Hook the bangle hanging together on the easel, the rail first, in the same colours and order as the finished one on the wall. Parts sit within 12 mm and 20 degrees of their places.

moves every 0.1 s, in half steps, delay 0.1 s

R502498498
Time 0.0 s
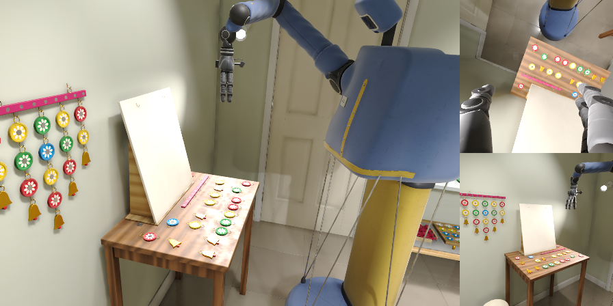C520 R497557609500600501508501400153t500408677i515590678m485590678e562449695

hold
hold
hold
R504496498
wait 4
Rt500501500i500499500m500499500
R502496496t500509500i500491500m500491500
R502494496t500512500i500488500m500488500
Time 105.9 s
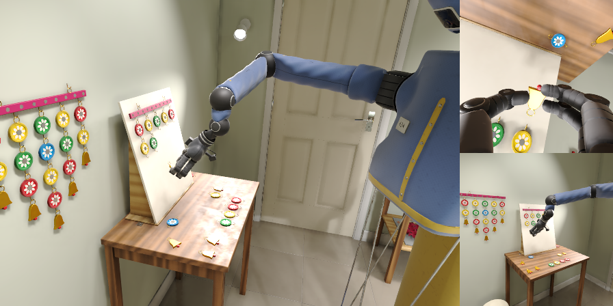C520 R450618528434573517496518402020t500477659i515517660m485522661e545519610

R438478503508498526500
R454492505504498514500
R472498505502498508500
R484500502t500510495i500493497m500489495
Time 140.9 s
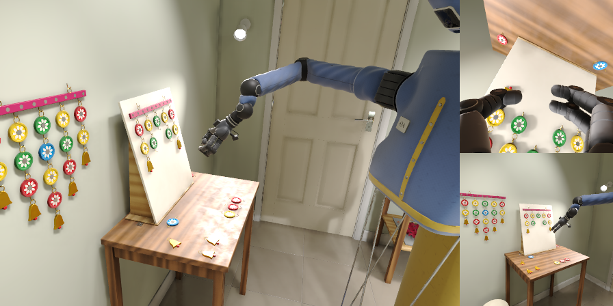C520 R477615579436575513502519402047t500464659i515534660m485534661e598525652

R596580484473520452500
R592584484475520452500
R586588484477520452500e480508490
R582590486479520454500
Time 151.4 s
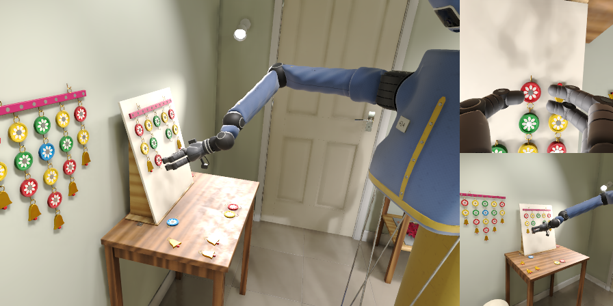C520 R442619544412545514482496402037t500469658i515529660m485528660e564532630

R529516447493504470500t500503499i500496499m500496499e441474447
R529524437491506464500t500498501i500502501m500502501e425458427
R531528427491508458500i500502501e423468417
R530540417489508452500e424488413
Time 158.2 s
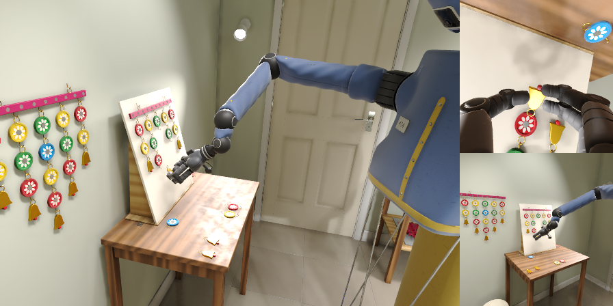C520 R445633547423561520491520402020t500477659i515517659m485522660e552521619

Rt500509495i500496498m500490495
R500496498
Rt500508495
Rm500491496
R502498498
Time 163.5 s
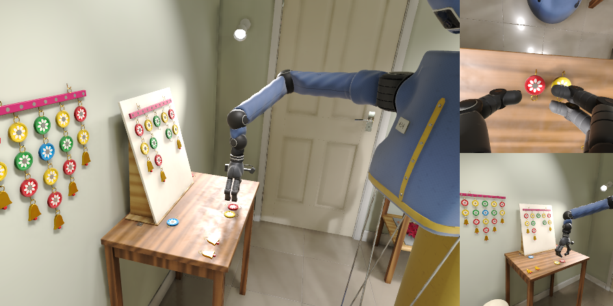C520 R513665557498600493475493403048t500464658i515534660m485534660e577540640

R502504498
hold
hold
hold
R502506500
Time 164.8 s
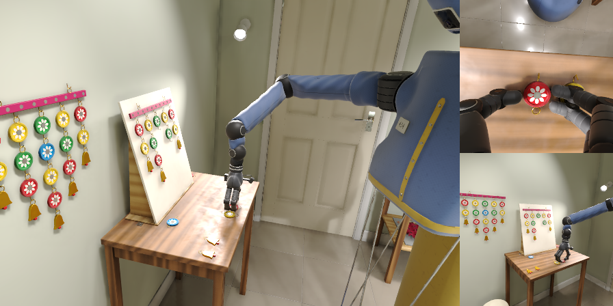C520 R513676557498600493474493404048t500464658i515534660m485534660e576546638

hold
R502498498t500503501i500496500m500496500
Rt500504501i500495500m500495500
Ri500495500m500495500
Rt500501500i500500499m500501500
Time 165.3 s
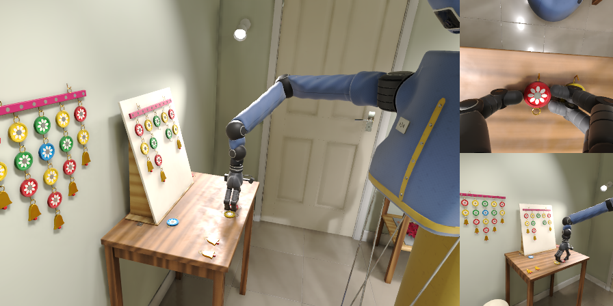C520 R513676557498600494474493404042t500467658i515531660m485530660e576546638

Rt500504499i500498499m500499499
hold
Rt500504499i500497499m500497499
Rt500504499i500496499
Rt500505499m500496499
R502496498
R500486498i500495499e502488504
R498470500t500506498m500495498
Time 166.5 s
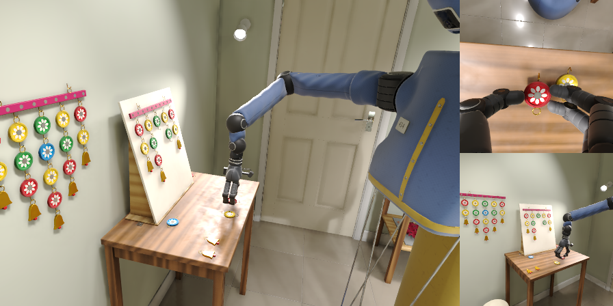C520 R510667558494600494475492404040t500469658i515531660m485531660e578541640

R435396529509500534500m500492497e536468523
R427398533511500540500t500509497e538466523
R423400535511500542500i500491496
R417404536511500542500t500510496m500491497
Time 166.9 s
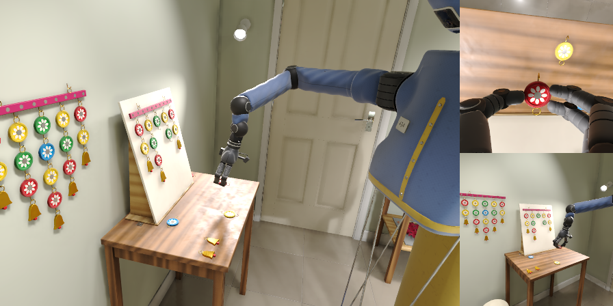C520 R496646565472596500477493403040t500469659i515531660m485531660e585534645

R413410538511500542500i500490496
R409414540511500544500t500511495
R405422540511500546500i500489496m500490496
R403430538511500544500e528504511
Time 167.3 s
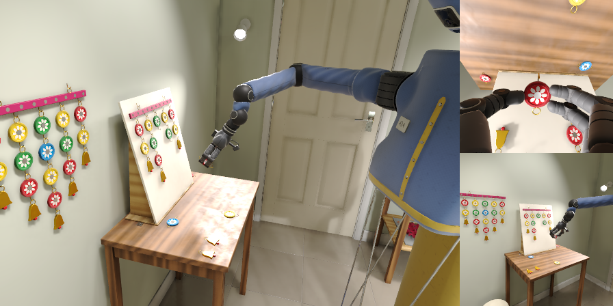C520 R477626574445583507479494402040t500469659i515531660m485531660e592532649

R411446534511500538500e516504510
R417458530509500534500e512510508
R436476521506500526500
R454490515504500516500
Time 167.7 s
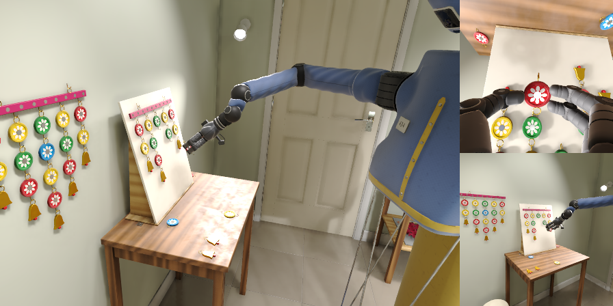C520 R457614582425565512480496402040t500469659i515531660m485530660e595532650

R472498507
R484500500500500504500
R494498498
R498498498
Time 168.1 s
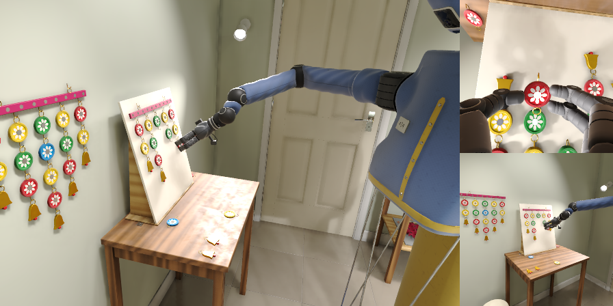C520 R449613585421560514480496402040t500469659i515531660m485530660e594534650

hold
hold
hold
R496500500498498500500
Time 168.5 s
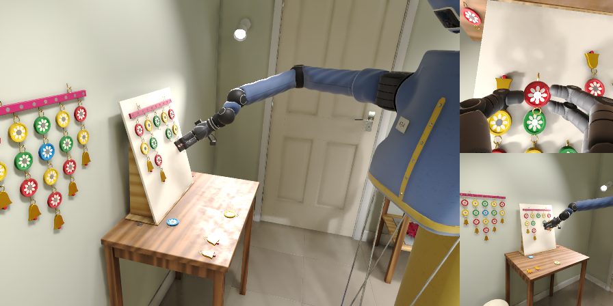C520 R448613585421560514480496402040t500469659i515531660m485530660e593534650

R488504502494498500500
R484504504
R486502502
R488500502
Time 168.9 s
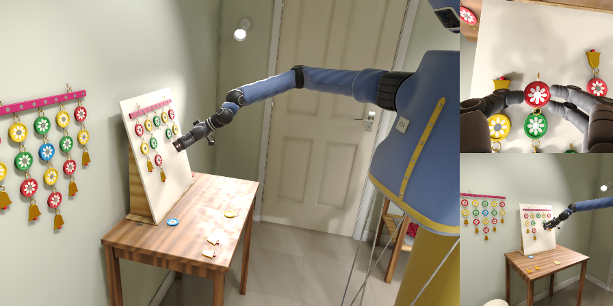C520 R446615585421560512481494402040t500469659i515531660m485530660e593534649

R492500500
R494500500500500502500
R496502500502500506500
R496504500502500514500
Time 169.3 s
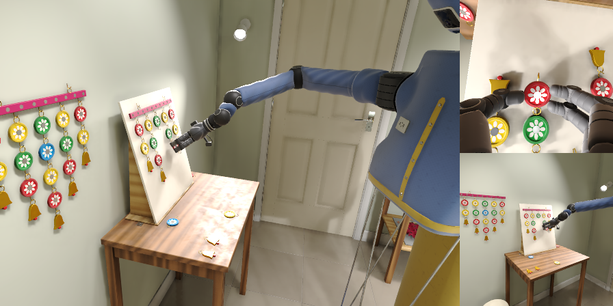C520 R443616586421560512481494402040t500469659i515531660m485530660e592535649

R496506498504500520500
R498508498506500524500
R498506498506500524500e508516504
R500506500504500520500
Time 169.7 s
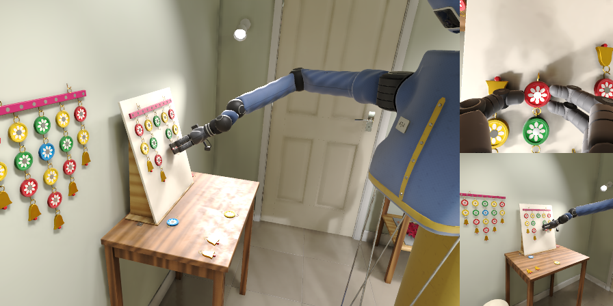C520 R442617586414549513481495402040t500469659i515531660m485530660e594538650

R502504498502498516500
R502504498502498510500
hold
hold
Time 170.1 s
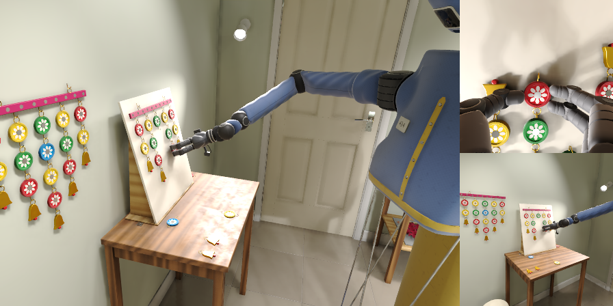C520 R442619587409540514482495402040t500469658i515531660m485530660e595540650

hold
hold
hold
hold
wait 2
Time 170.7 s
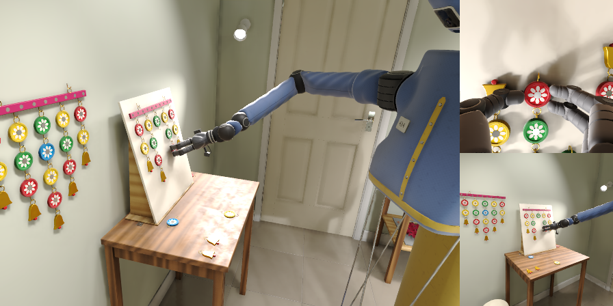C520 R442619587409539515482495402040t500469658i515531660m485530660e595541650

Rt500510496i500490496m500491497
Rt500505498i500495498m500496498
R502498498t500499500i500501500m500501500
Rt500498500i500502500m500502500
R504496498t500497500i500503500m500503500
R514492496t500497500i500503500m500503500
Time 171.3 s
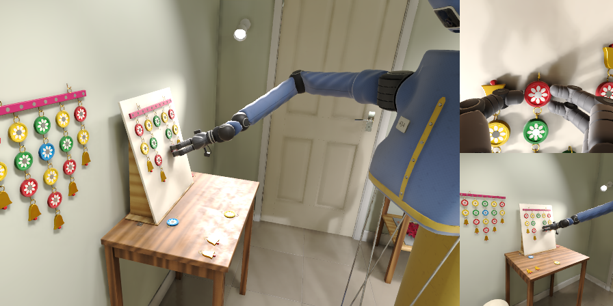C520 R442619586409539515482495402042t500468658i515533660m485532660e595541650

R528490491t500503500i500495500m500496500
R544488481500500498500t500505499i500496499m500496499
R555488469498500492500t500504501i500498500m500497500
R561494451498500484500t500502499i500498499m500498499
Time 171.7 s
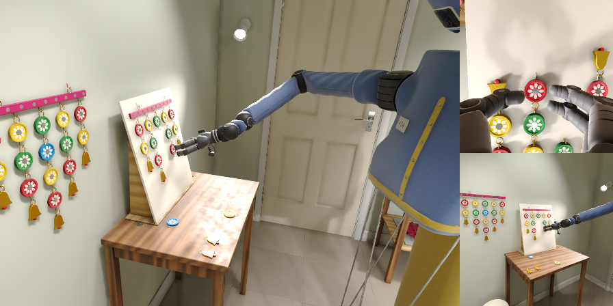C520 R450618583410541514482495402038t500470658i515530660m485530660e599540652

R563502435498500476500t500506498i500494498m500495498
R559508425497500470500t500501499i500498499m500498499e460482483
R553512421499500468500t500504499i500496499m500496499e435480471
R551514421499500466500t500497501i500501501m500501501e421480461
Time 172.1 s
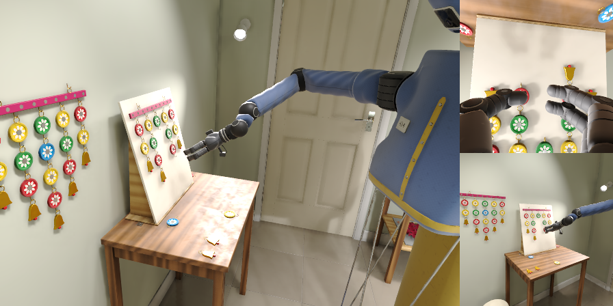C520 R461619570417555513482496402031t500473657i515527659m485527659e596538650

R552522409497500462500t500497501e403484448
R554526399497500460500e389480432
R556532387497500456500t500499501m500501501
R556536383497500454500
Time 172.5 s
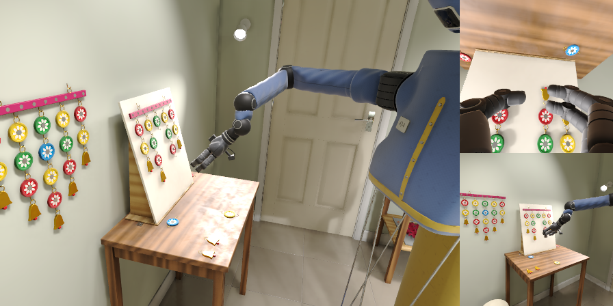C520 R472625551433574510483498401034t500471658i515527660m485527659e577534640

R554542379497500452500e382488402
R550548379497500452500e386464390
R548552381497498454500e394442384
R544554385497498456500e410466390
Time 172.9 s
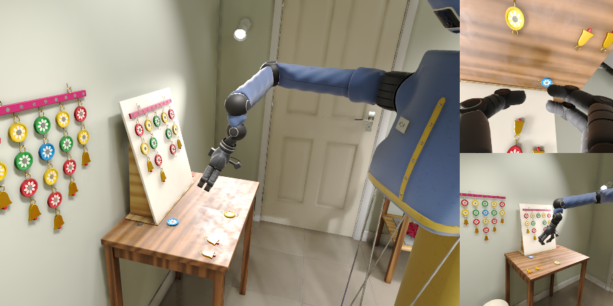C520 R484638522464593506484500401035t500471659i515528660m485528660e548526614

R542560387495498456500e422496393
R540568391493498458500e430506395
R532568405493498464500e444522409
R525566424495498472500e457540427
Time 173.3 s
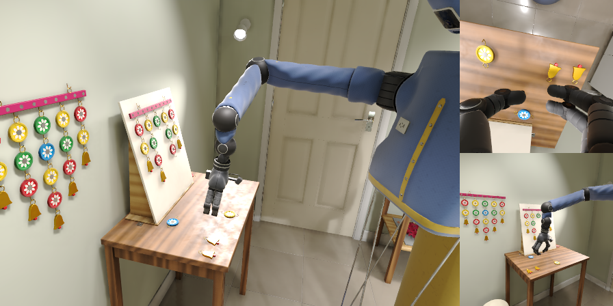C520 R491650502489599502485501401035t500471659i515528660m485528660e535526596

R519562448496498482500e473550451
R511546466
R508534482498500498500
R506520492
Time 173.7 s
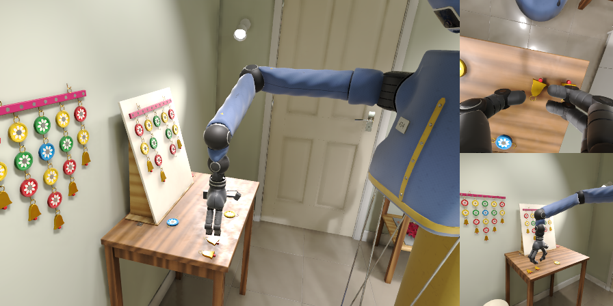C520 R495664491500600500486500401035t500471659i515528660m485528660e528534583

R502510496
R502504498
R502500498
hold
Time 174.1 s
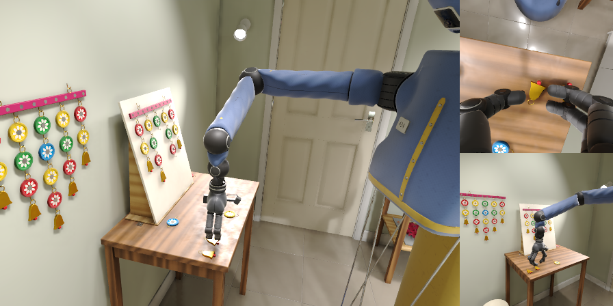C520 R495666491500600500486500401035t500471659i515528660m485528660e528536583

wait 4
R502498500
hold
hold
R502500498
R502508498
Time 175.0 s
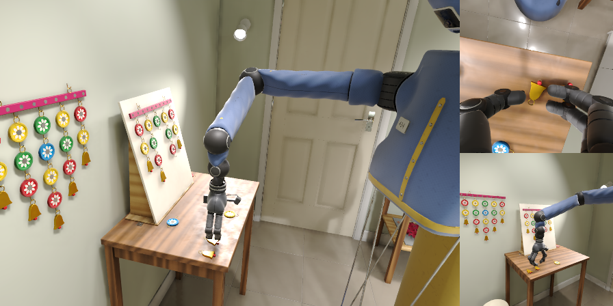C520 R495666491500600500486500401035t500471659i515528660m485528660e528536583

R500518498
R500528498
R502534498
R502532498
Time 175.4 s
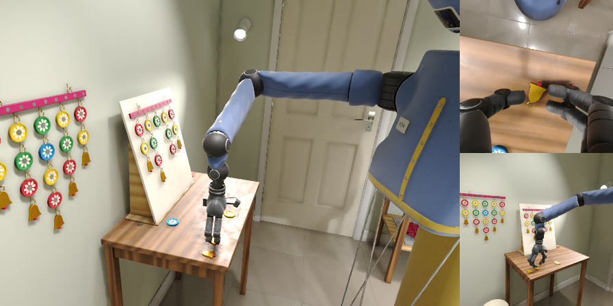C520 R495670491500600500486500401035t500471659i515528660m485528660e528539583

R502524498e498516492
R502514498e498508494
R502506498
hold
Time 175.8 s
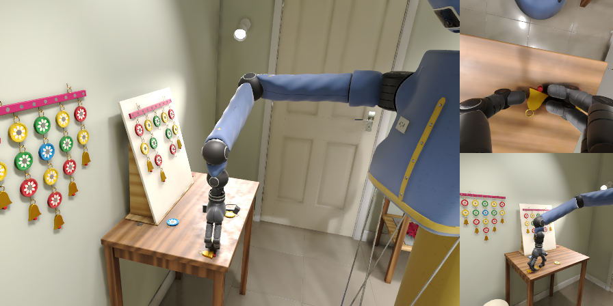C520 R495676491500600500486500401035t500471659i515528660m485528660e527542581

Rt500505500i500496500m500496500
R502498498t500511500i500489500m500489500
Rt500504499i500498499m500497499
Rt500498500i500498500m500499500
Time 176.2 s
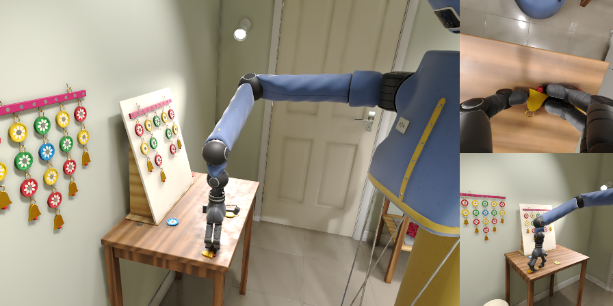C520 R495676491500600500486500401026t500475659i515524660m485524660e528542581

Rt500498499i500499500m500498499
Rt500502499i500496500m500495499
Rt500503498i500496499
Rt500504499i500496499m500495499
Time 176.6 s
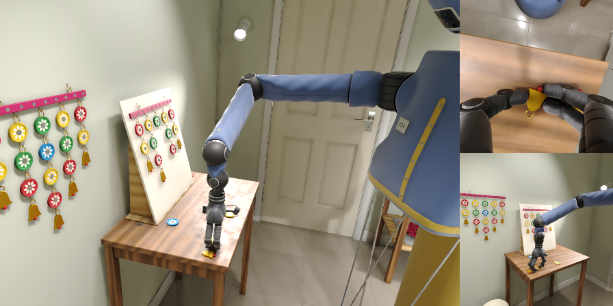C520 R495677491500600500486500401024t500475658i515521660m485522660e527542581

Rt500505498i500496499m500495498
Rm500494497
Rt500506498i500497499m500493497
R502496500i500496499m500492497
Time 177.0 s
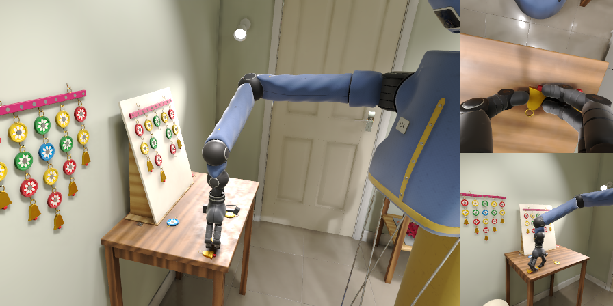C520 R495676491500600500486500401021t500476658i515518659m485522660e527542581

R502486502t500507498
R500472506t500508497i500495498m500491496
R496452520502500504500
R493438538502498508500t500509496i500495498m500489496
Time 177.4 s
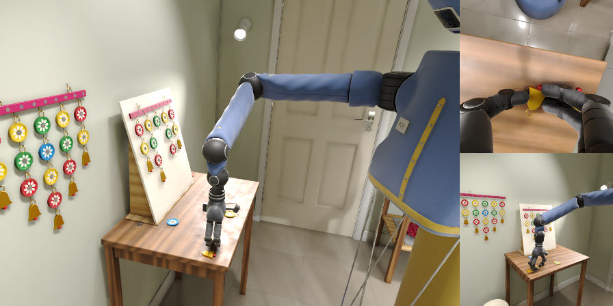C520 R495673493500600500486500401020t500477659i515517659m485522661e529539584

R485428564504496516500e529448561
R482426586506494524500e537446573
R476428600509494530500t500510495i500495498m500489495e550450583
R472434611511494532500t500509496e560460589
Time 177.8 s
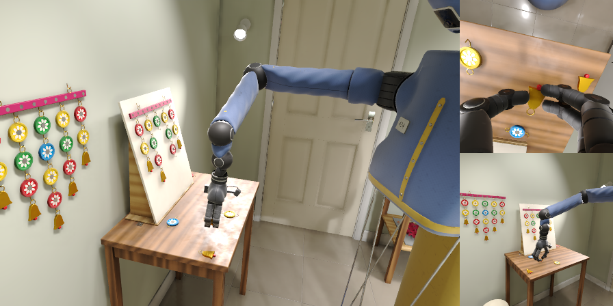C520 R491660505488599502489501401020t500477659i515517659m485521661e534530595

R468438615511492534500t500510495e568468593
R466444615513492534500i500494497m500488494
R462448617513492534500t500509495i500495498m500489495
R460456617513492534500t500510495e586498590
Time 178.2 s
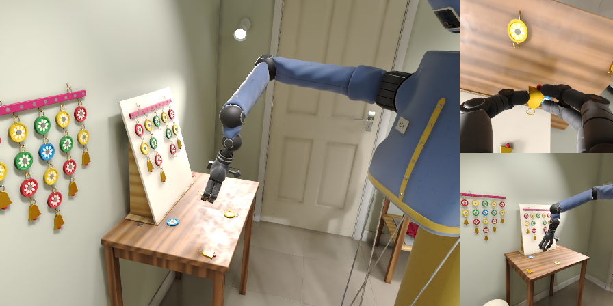C520 R484646530465593508494507400020t500477659i515516660m485521661e548522615

R456456619515494536500i500494497m500488494e590504586
R452458617515494536500e600514584
R448466615513494536500m500489494e602526584
R442470611513494536500i500495498e599526574
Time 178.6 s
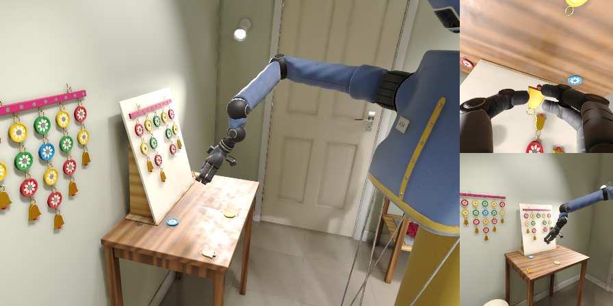C520 R474638556443581515496515401020t500477659i515516660m485521661e567522633

R442478597513494532500e581526558
R441486581513494528500e563526541
R449494555508496522500e536520523
R459498533504498514500
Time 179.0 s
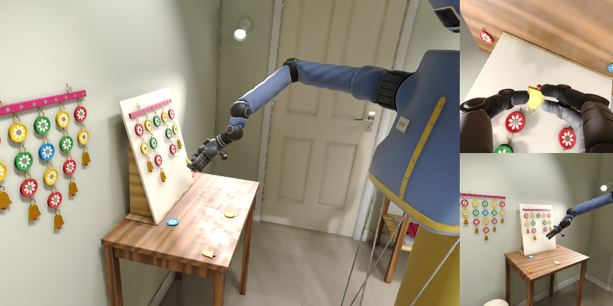C520 R461633578427566519496524403020t500477659i515516660m485521661e584527644

R472500513502498508500
R484500504t500508495i500496498m500490495
R492498500t500507496i500497499m500491496
hold
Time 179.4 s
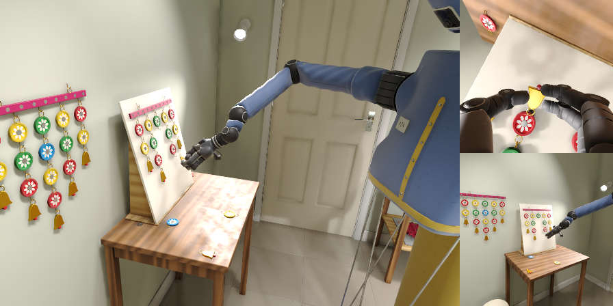C520 R455633583423560520495526404020t500477659i515516660m485521661e585528645

hold
R500498498
hold
hold
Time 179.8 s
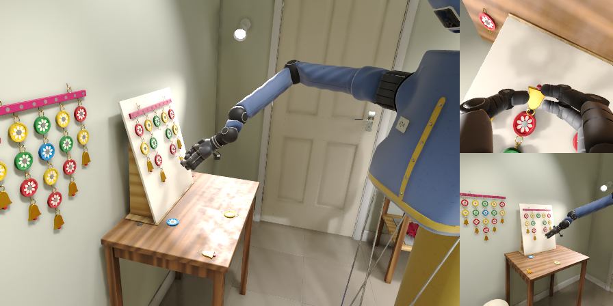C520 R454633584423560520495526404020t500477659i515516660m485521661e585528645

hold
hold
R504494496
hold
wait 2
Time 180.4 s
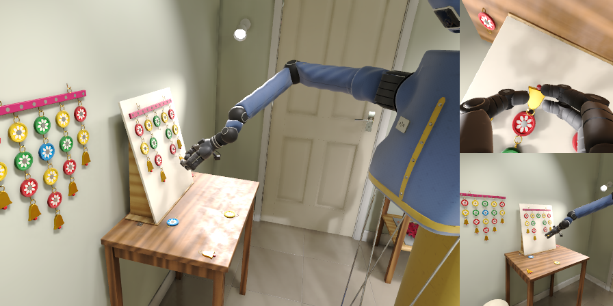C520 R454633583423560520495526404020t500477659i515516660m485521661e585528645

R496498496496502504500
R492498496492504508500
R490500498492504508500
R488500500494502506500
